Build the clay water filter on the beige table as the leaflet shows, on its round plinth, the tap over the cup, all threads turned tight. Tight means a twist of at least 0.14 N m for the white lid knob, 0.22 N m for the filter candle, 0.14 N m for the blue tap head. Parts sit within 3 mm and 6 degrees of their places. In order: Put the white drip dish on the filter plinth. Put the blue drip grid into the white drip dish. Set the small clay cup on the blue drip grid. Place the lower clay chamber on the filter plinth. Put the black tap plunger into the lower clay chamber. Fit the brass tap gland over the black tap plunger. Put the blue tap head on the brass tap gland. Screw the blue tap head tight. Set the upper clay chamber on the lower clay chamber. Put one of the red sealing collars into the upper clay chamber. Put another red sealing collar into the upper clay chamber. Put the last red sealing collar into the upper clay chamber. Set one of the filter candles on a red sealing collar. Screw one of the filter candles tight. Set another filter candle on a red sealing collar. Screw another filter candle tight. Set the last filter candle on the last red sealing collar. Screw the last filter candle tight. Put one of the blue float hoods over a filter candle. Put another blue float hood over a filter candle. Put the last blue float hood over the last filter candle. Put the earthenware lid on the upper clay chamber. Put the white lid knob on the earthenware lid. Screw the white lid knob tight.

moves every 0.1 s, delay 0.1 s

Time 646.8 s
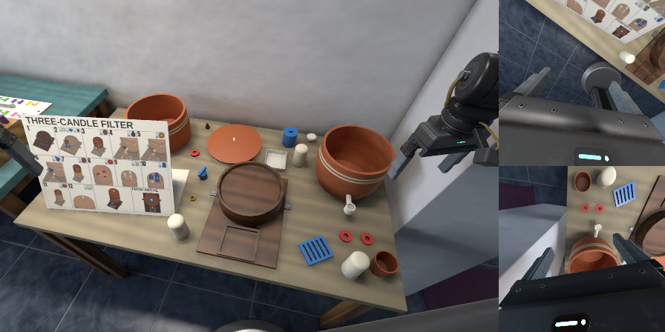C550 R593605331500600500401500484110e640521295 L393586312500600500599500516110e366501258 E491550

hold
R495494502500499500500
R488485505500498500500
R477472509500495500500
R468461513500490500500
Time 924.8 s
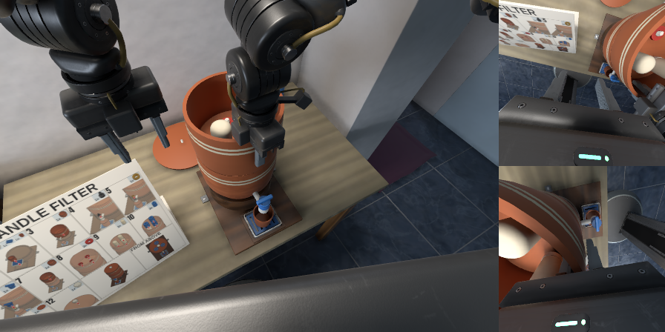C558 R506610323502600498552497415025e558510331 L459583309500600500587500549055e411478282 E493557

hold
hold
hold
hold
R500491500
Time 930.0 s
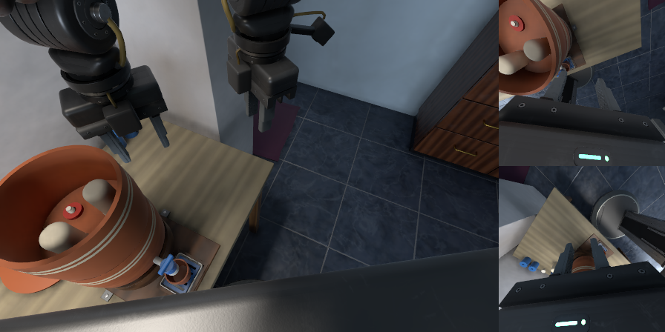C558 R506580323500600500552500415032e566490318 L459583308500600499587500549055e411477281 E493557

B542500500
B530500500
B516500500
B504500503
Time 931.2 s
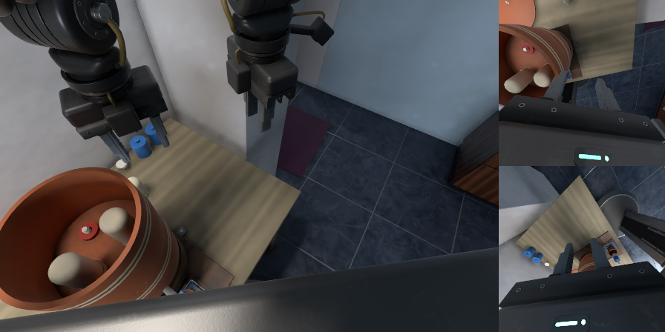C558 R506580323500600500552500415032e565490319 L459583308500600499587500549055e411477282 E493557

L499500500 B500500573
B500500577
B500500578
B500500579
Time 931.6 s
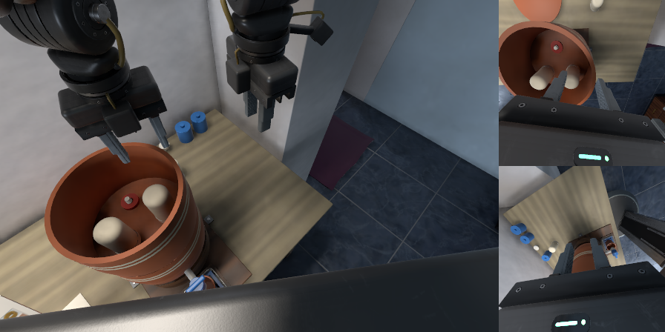C558 R505580323500600500553500415032e565490319 L459583308500600499587500549055e411477282 E493557

B500500581
B500500580
B500500576
B500500573
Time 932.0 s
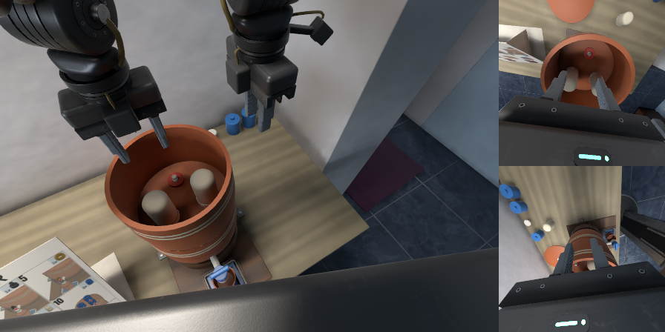C557 R505580323500600500553500415032e566490319 L459583308500600500587500549055e411477282 E493557

B500500568
B500500563
B500500555
B500500548
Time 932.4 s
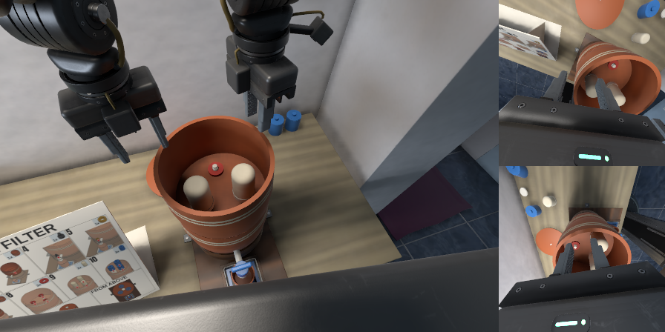C558 R505580323500600500553500415032e566490319 L459583308500600500587500549055e411477282 E493557

B500500539
R502500500 B500500530
L502500500 B500500520
B500500511
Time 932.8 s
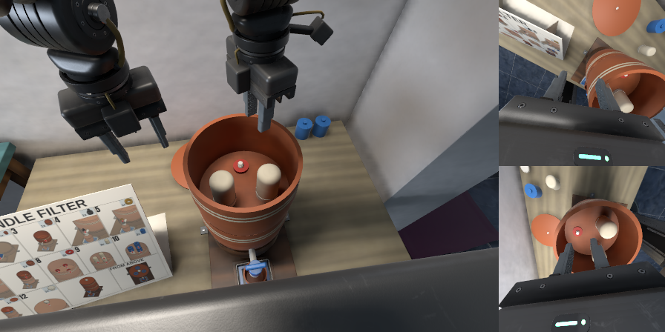C557 R506580323500600500553500415032e566490319 L459583308500600500587500549055e411477282 E493557

R502500500500501500500 L502500501
R501500500
hold
hold
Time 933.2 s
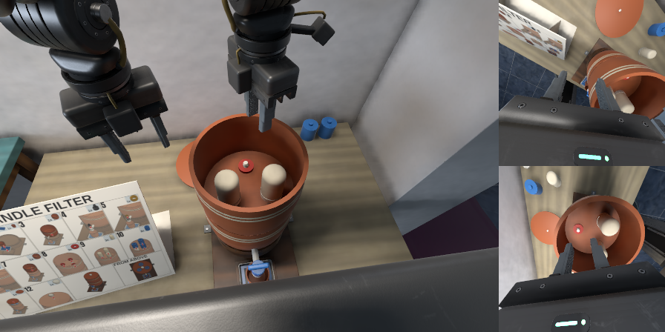C558 R506580323500600500552500415032e566490319 L459583309500600500587500549055e411478282 E493557

hold
R507502511500498500500
R514505523500493500532
R522509536500483500500
